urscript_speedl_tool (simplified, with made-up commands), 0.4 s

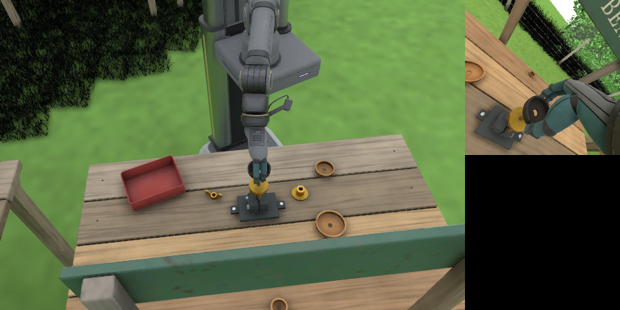R 43 754 555, 0 100 0, -5 0 -100, 49, tips 13 8 105, 21 69 105, 6 70 105. Camera 1740, -2 78 62, 100 3 0

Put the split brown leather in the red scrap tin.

speedl(in_tool([-0.140, -0.029, -0.015, 0.00, 0.00, 0.15]), a=5)
rq_move(149)
set_thumb([0.000, 0.000, 0.000])
set_index([0.000, 0.000, 0.000])
set_middle([0.000, 0.000, 0.000])
